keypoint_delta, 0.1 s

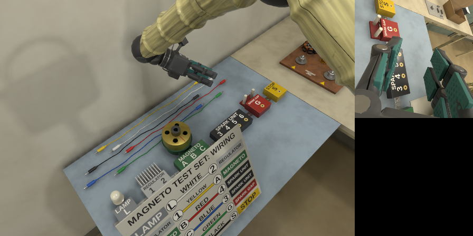R 65 593 611, 86 52 -5, 21 -44 -87, 44. Camera 1626, -5 81 59, 100 7 0

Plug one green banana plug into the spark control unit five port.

R526543521491474567513491567
